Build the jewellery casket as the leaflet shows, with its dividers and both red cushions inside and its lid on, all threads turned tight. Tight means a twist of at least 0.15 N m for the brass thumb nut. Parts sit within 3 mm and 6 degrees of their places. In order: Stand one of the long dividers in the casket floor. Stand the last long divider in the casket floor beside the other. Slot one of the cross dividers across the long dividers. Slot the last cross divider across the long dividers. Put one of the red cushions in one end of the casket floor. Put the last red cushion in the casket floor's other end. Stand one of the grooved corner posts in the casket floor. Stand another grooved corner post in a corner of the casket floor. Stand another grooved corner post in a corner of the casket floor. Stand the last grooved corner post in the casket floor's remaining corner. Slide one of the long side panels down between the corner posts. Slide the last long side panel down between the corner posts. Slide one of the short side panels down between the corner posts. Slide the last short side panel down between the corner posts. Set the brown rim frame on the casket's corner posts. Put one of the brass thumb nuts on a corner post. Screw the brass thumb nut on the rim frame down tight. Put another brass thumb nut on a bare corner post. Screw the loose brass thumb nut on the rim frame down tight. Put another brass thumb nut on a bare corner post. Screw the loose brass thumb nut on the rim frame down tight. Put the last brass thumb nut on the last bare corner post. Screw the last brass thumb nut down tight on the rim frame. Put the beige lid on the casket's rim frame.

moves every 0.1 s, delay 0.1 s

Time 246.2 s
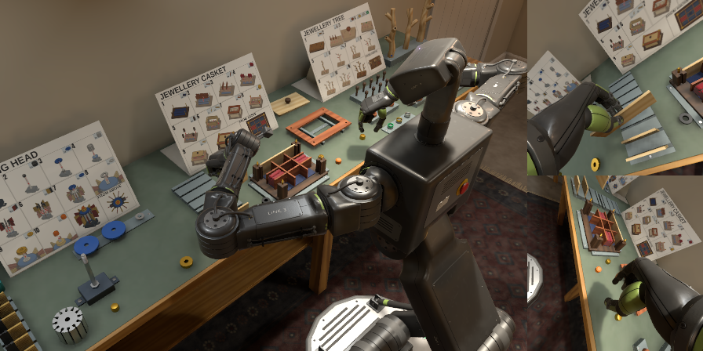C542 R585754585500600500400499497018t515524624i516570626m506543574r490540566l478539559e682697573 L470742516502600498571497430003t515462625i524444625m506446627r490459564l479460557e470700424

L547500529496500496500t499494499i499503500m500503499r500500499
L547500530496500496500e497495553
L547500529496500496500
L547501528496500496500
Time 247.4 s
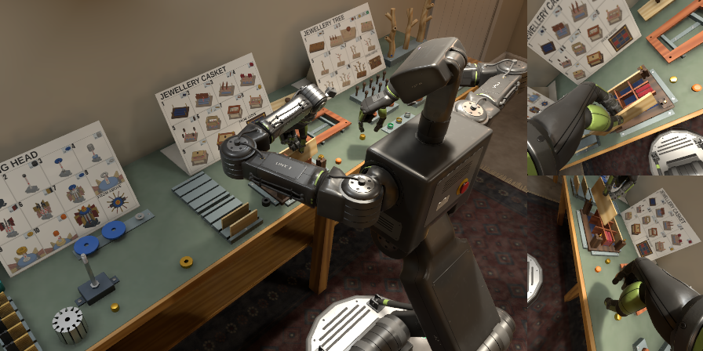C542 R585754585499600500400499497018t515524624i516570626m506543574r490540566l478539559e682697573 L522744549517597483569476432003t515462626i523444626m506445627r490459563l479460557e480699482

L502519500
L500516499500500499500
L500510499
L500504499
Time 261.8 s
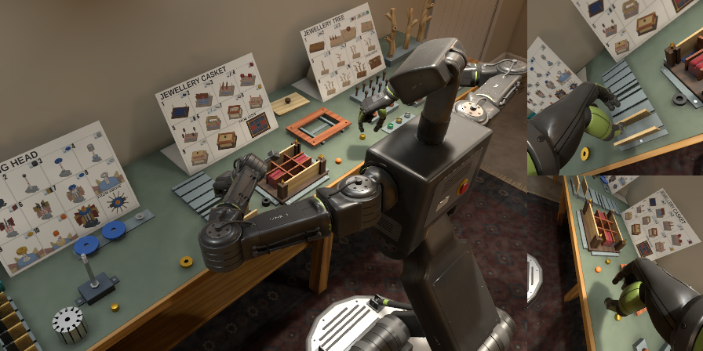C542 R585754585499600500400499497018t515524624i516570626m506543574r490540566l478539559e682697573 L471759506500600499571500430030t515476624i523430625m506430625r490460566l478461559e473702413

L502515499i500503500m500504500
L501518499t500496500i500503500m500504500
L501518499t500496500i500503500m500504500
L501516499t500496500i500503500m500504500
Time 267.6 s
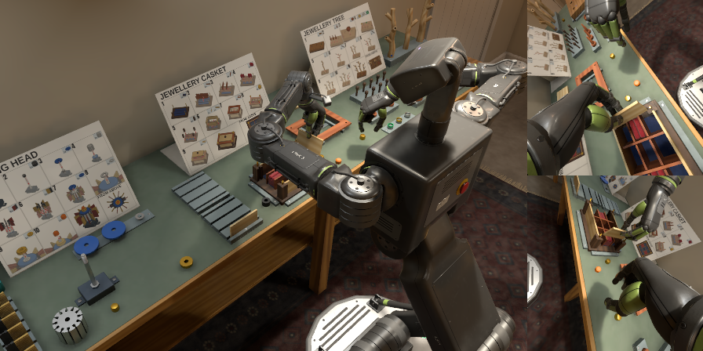C542 R585754585499600500400499497018t515524624i516570626m506543574r490540566l478539559e682697573 L532750576482596480432473431003t515461625i524443626m507443626r491460564l479460557e496702501

L500500498501501500500
L500502497503503499500e496497497
L501504496504506497500
L501504497503505498500
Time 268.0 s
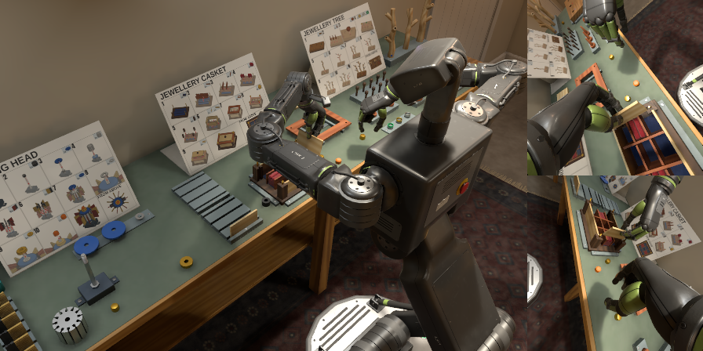C542 R585754585499600500400499497018t515524624i516570626m506543574r490540566l478539559e682698573 L533751575484597484428477434003t515461625i524443626m507443626r491460564l479460557e494702499

L500504498
L501503499501501500500
L501502500500501500500
L500502500500502500500
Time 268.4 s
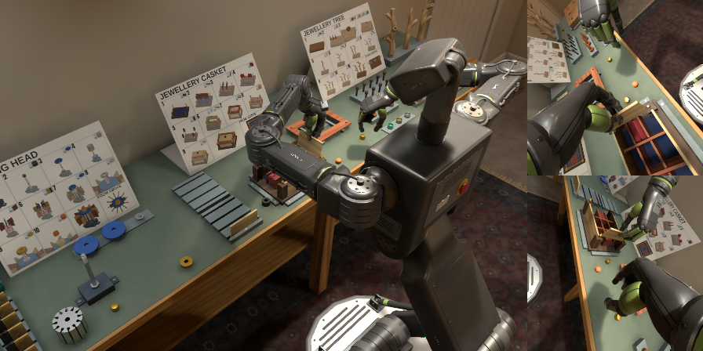C542 R585754585499600500400499497018t515524624i516570626m506543574r490540566l478539559e682698573 L533752576483597485427478435003t515461625i524443626m507443626r491460564l479460557e494703499

hold
L500501498501500500500
L501501498502499501500
L500502497502499501500
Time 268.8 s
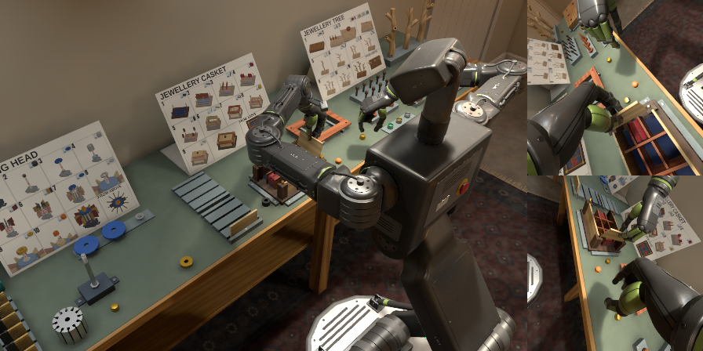C542 R585754585499600500400499497018t515524624i516570626m506543574r490540566l478539559e682698573 L533753576483598487427478436003t515461625i524443626m507443626r491460564l479460557e494703499

L500501497502499500500
L499501497503498498500
L499500497504498497500
L496501495506499495500
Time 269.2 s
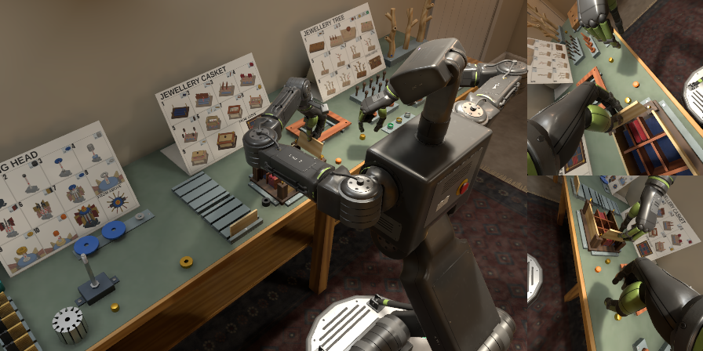C542 R585754585499600500400499497018t515524624i516570626m506543574r490540566l478539559e682698573 L533753575485598490428482433003t515461625i524443626m507443626r491460564l479460557e492704497

L495501494507500493500
L494502494507500492500
L495503494507500492500
L496504494506500493500
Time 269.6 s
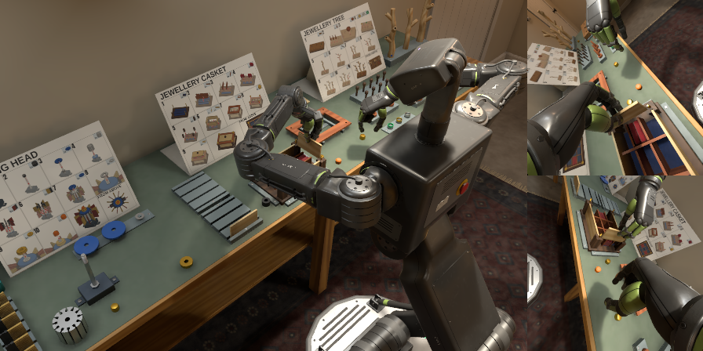C542 R585754585499600500400499497018t515524624i516570626m506543574r490540566l478539559e682698573 L531753574496600501427497432003t515461625i524443626m507443626r491460564l479460557e486710489

L497504496504500495500
L499504498503500497500
L500504498
L500505498
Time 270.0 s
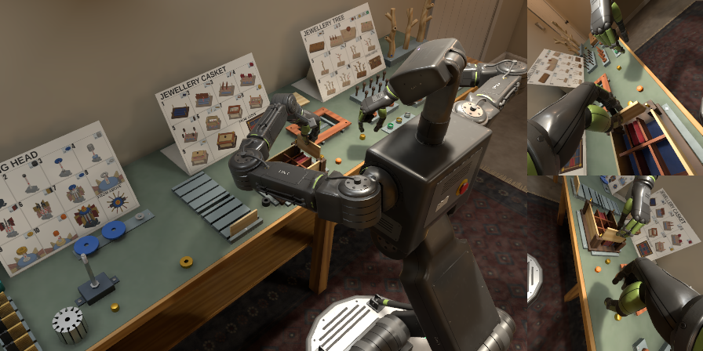C542 R585754585499600500400499497018t515524624i516570626m506543574r490540566l478539559e682698573 L531755573501600506427504432003t515461625i524443626m507443626r491460564l479460557e484713486

L499506498
L499506499
hold
hold
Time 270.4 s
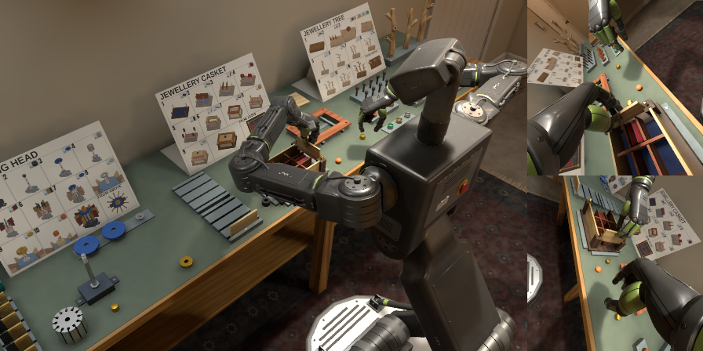C542 R585754585499600500400499497018t515524624i516570626m506543574r490540566l478539559e682698573 L531757573501600505427504432003t515461625i524443626m507443626r491460564l479460557e484714486

hold
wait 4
L501508498500501501500
L501516499
L501519499499500501500
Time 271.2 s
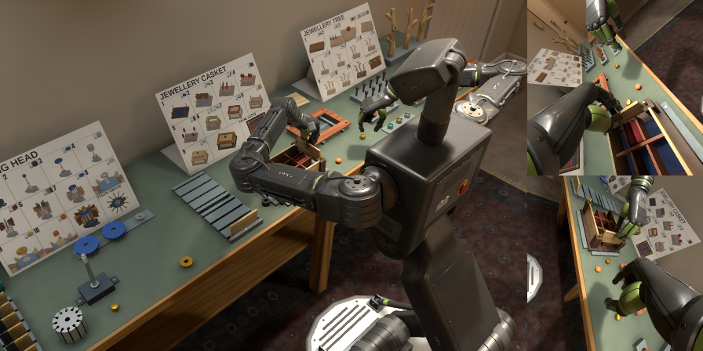C542 R585754585499600500400499497018t515524624i516570626m506543574r490540566l478539559e682698573 L531760573500600505426503433003t515461625i524443626m507443626r491460564l479460557e485716486

L501518499
L501514499500500501500
L500510499
L500506499
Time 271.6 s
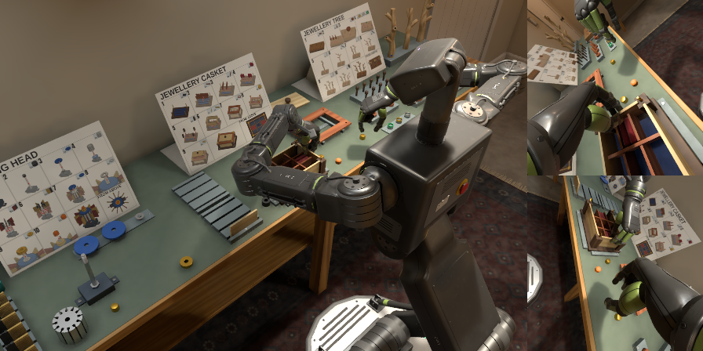C542 R585754585499600500400499497018t515524624i516570626m506543574r490540566l478539559e682698573 L531766573499600504426502433003t515461625i524443626m507443625r491460564l479460557e486719486

hold
hold
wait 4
L499501498
L499501498501499499500
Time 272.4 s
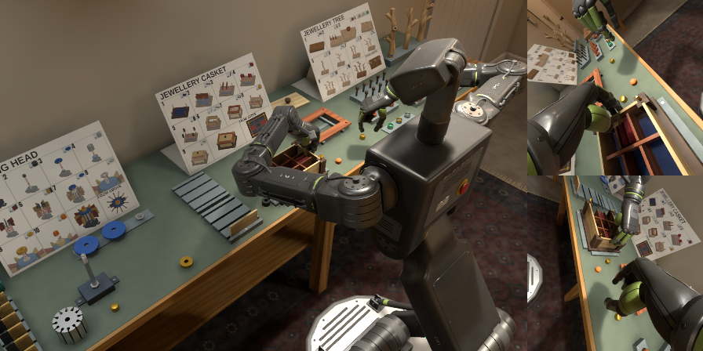C542 R585754585499600500400499497018t515524624i516570626m506543574r490540566l478539559e682698573 L531767573498600504426502433003t515461625i524443626m507443625r491460564l479460557e486719486

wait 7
Lt500499500m500501500
Lt500499500i500501500m500501500
Lt500502500i500498500m500498500
Lt500504500i500495500m500495500
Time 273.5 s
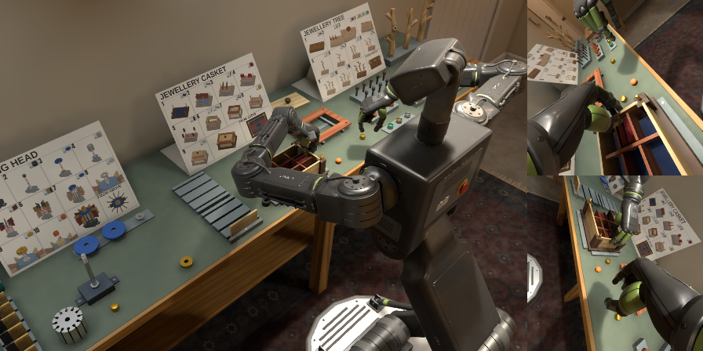C542 R585754585499600500400499497018t515524624i516570626m506543574r490540566l478539559e682698573 L531767573499600505427503432005t515462625i524443626m507443626r491460564l479460557e486719486

Lt500507500i500494500m500494500r500500501l500500501
Lt500505500i500497500m500498500
L500500499r500500502l500500501
Lt500500499l500500501
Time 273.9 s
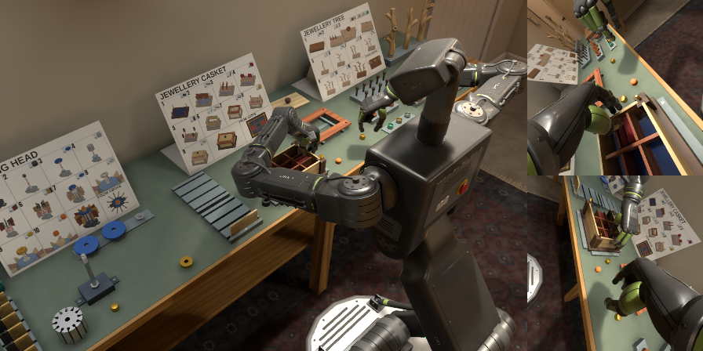C542 R585754585499600500400499497018t515524624i516570626m506543574r490540566l478539559e682698573 L531767573499600505427503432015t515468625i524438626m507438626r491460565l479460558e486719486

Li500501500
hold
hold
L500490499t500506500i500494500m500494500e498489501
L500480499500499500500t500509501i500491500m500491500
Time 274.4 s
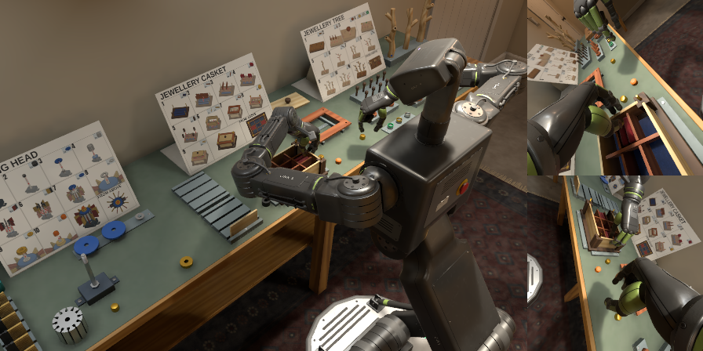C542 R585754585499600500400499497018t515524624i516570626m506543574r490540566l478539559e682698573 L531765573499600505427503432016t515469624i524438626m507438626r491460566l479460559e485718486

L499472498500494500500t500508500
L498470495500488500500
L490476486500484499500
L483486475499482499500
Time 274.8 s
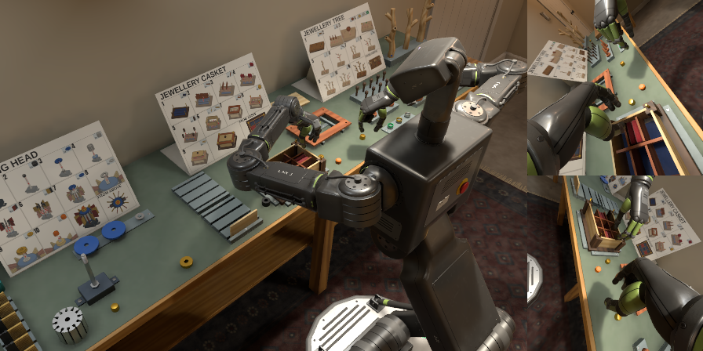C542 R585754585499600500400499497018t515524624i516570626m506543574r490540566l478539559e682697573 L528753569499600505441503419031t515476624i524430626m507430626r491460566l479460559e481711482

L478495468499482499500
L476499466500482499500
L476501466499482499500e484495464
L477501466499482499500e487494465
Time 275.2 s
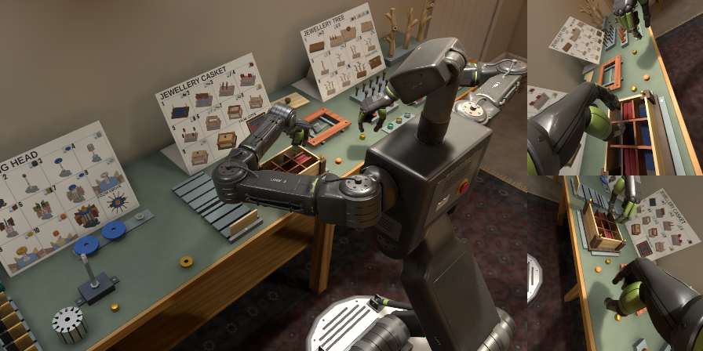C542 R585754585499600500400499497018t515524624i516570626m506543574r490540566l478539559e682697573 L519752557499600504462504408031t515476624i524430626m507430626r491460566l479460559e473709466

L477501467499482500500e489495465
L476501467499482500500e491495465
L476501466499482499500
L476501466499482499500
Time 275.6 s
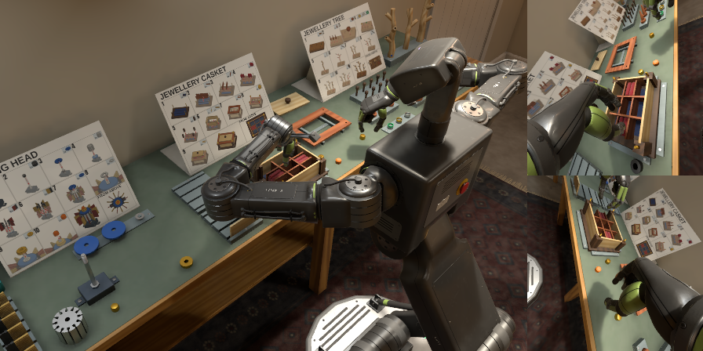C542 R585754585499600500400499497018t515524624i516570626m506543574r490540566l478539559e682697573 L509752543499600504489503401031t515476624i524430626m507430626r491460566l479460559e469707450

L476501466499483500500
L476501467499483500500
L476501467499482499500
L476501466499482499500
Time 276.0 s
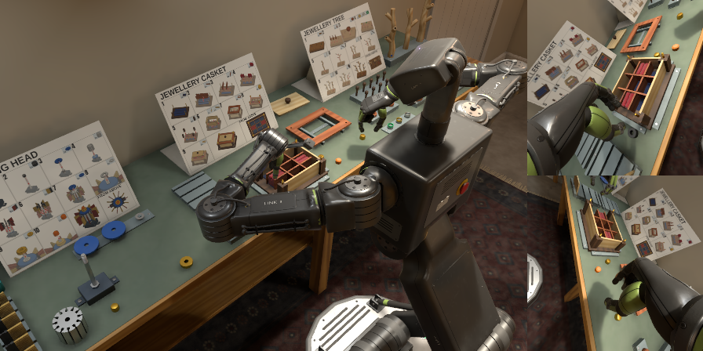C542 R585754585499600500400499497018t515524624i516570626m506543574r490540566l478539559e682697573 L498752528499600503516503401031t515476624i524430626m507430626r491460566l479460559e469707434

L477501466499482500500
L477501467499482500500
L476501467499482500500
L476501467499482499500
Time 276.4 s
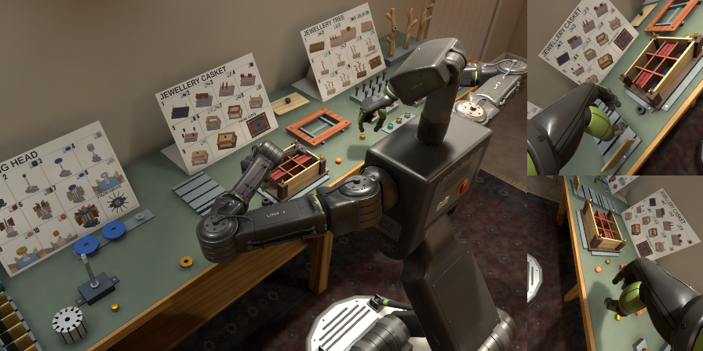C542 R585754585499600500400499497018t515524624i516570626m506543574r490540566l478539559e682697573 L488752514499600501542502409031t515476624i524430626m507430626r491460566l479460559e471706419

L476501467499483499500
L477502468499483500500
L481508474499484500500
L487514481499486500500
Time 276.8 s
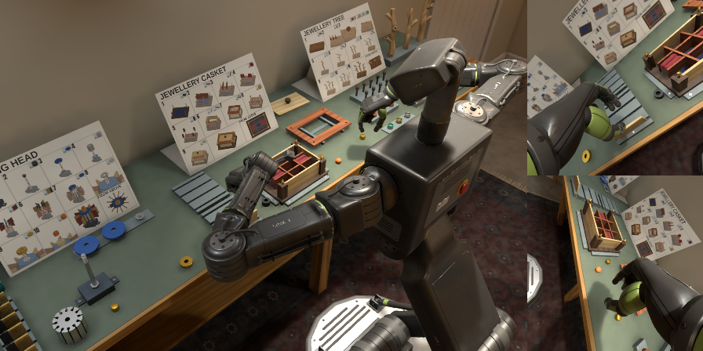C542 R585754585499600500400499497018t515524624i516570626m506543574r490540566l478539559e682697573 L479753501500600501564501423031t515476624i524430626m507430626r491460566l479460559e476703407

L493516490499491500500
L498515497500495500500e499498500
L500510500e499498503
L500504500500499500500
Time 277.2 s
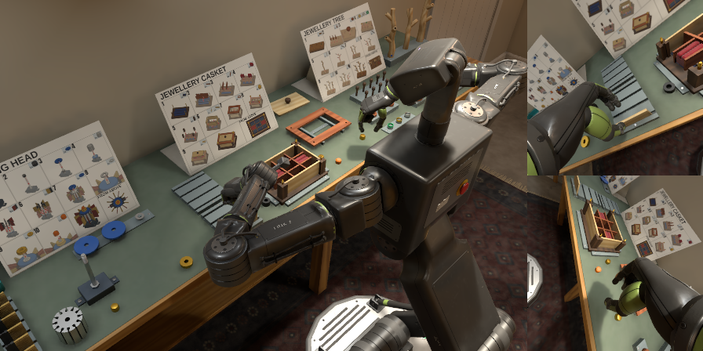C542 R585754585499600500400499497018t515524624i516570626m506543574r490540566l478539559e682697573 L477758498500600500571500429031t515476624i524430626m507430626r491460566l479460559e476703406

hold
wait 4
L501501500
L501501501
hold
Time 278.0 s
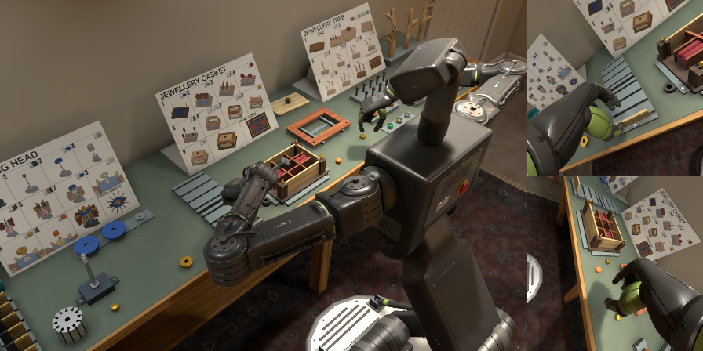C542 R585754585499600500400499497018t515524624i516570626m506543574r490540566l478539559e682697573 L477758498500600500571500430031t515476624i524430626m507430626r491460566l479460559e476704406

hold
hold
L501506498t500495501i499506500m500506500
L501511498
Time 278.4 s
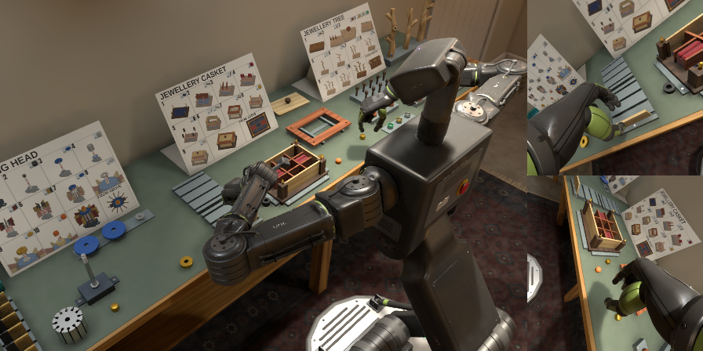C542 R585754585499600500400499497018t515524624i516570626m506543574r490540566l478539559e682697573 L477759498500600500571500430029t515476624i524431626m507431626r491460566l479460559e476704406

L502515498t500495500i500506500m500506500
L502517499t500494500i500506500m500506500
L501517499t500494500i500506500m500506500
L500515499500499500500t500495500i500507500m500506500
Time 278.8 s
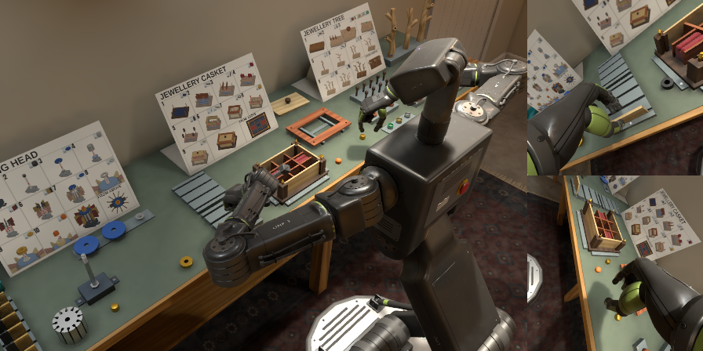C542 R585754585499600500400499497018t515524624i516570626m506543574r490540566l478539559e682697573 L478766498500600500571500430012t515467625i524441626m507441626r491460566l479460559e476706407

L500512499t500494500i500507500m500506500
L500509499500500500500t500494500i500507500m500506500
Lt500494499i500506499m500506499
L500503499t500497499i500503499m499502499
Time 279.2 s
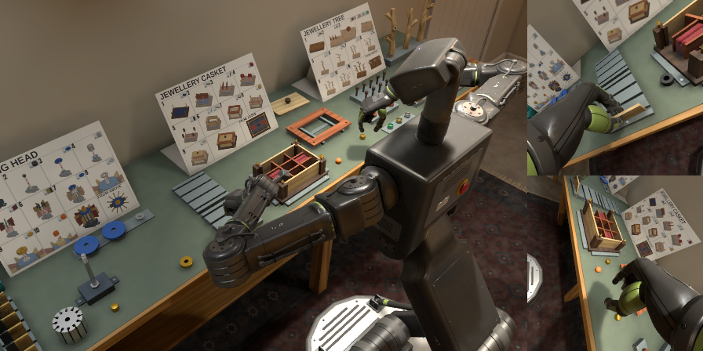C542 R585754585499600500400499497018t515524624i516570626m506543574r490540566l478539559e682697573 L478769498500600500571500430003t515464625i524447626m507446626r491460566l479460559e476707407

L500502500r500500499l500500499
Li499501499
Lr500500498
L500499499l501500499
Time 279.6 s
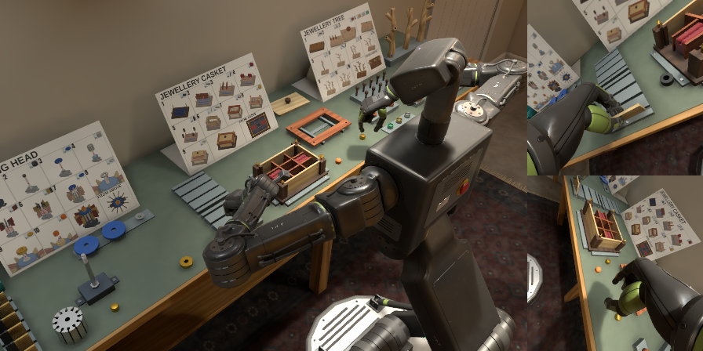C542 R585754585499600500400499497018t515524624i516570626m506543574r490540566l478539559e682697573 L478769498500600500571500430003t515464625i524446626m506445626r491460565l478460558e476707407

L501491499
L500479500
L500466500
L500457500
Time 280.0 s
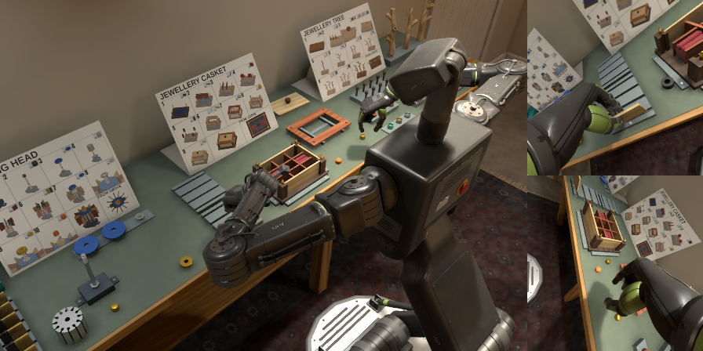C542 R585754585499600500400499497018t515524624i516570626m506543574r490540566l478539559e682697573 L478758498500600500571500430003t515464625i524446626m506445626r491460564l479460558e476705406

L501455500500503500500
L501459501501506500500
L503471507502511499500
L505485513503516499500
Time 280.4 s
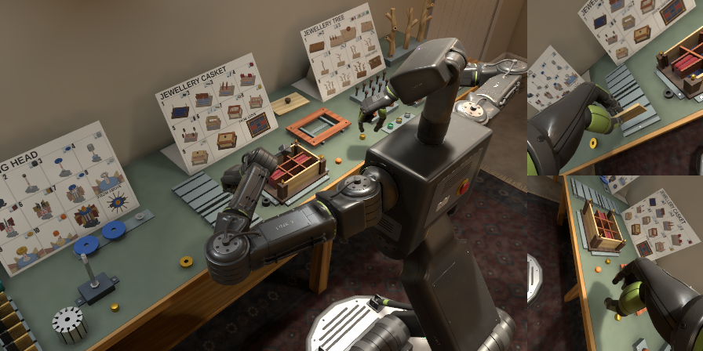C542 R585754585499600500400499497018t515524624i516570626m506543574r490540566l478539559e682697573 L478743499500600502565501424003t515464625i524446626m506445626r491460564l479460558e476700405

L507495518504518499500
L508499520504518500500
L509501520504518500500
L509501520504518499500
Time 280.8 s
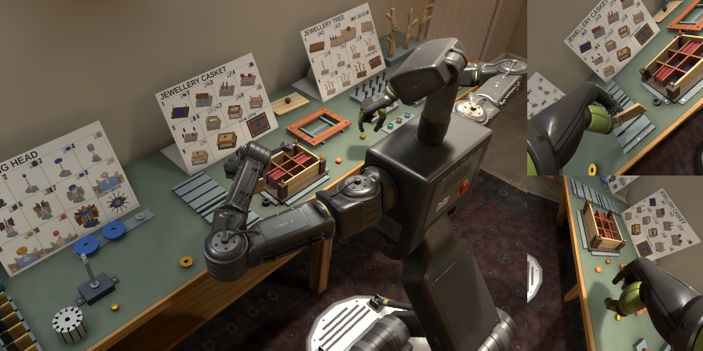C542 R585754585499600500400499497018t515524624i516570626m506543574r490540566l478539559e682697573 L482742509502600507539505408003t515464625i524446626m506445626r491460564l479460558e475701408

L508501520504518499500e495499511
L508501519504518499500
L508501519504518499500
L509501520504518499500
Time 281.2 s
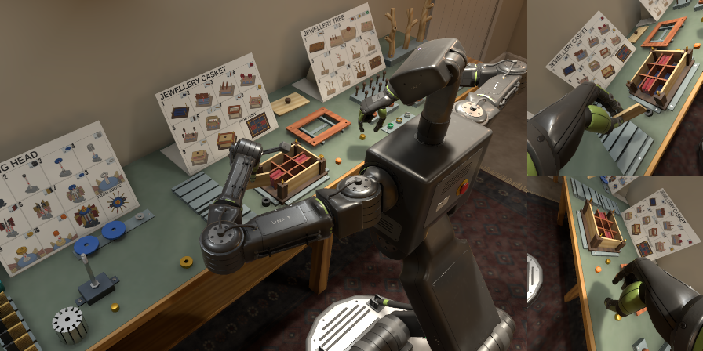C542 R585754585499600500400499497018t515524624i516570626m506543574r490540566l478539559e682697573 L486742518506599510512510401003t515464625i524446626m506445626r491460564l479460558e473702413

L508501520504518500500
L508501520504518500500
L508501520504518500500
L509500520504519499500
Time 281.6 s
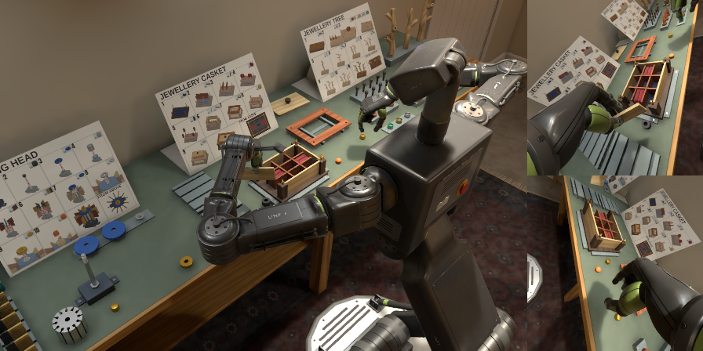C542 R585754585499600500400499497018t515524624i516570626m506543574r490540566l478539559e682697573 L489742527510599513485515402003t515464625i524446626m506445626r491460564l479460558e470704422

L509501520504519499500
L508501519504518500500
L508501519504518500500
L508502519503518500500
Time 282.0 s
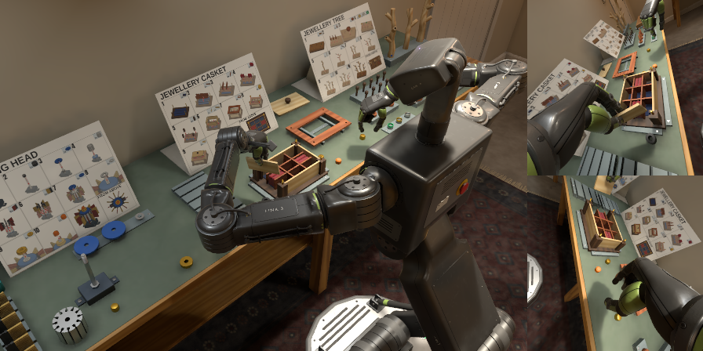C542 R585754585499600500400499497018t515524624i516570626m506543574r490540566l478539559e682697573 L493742536515598515459520411003t515464625i524446626m506445626r491460564l479460558e469708433

L507506517503517500500
L506510513504516499500
L503514507504515499500e502509517
L501517502503514500500
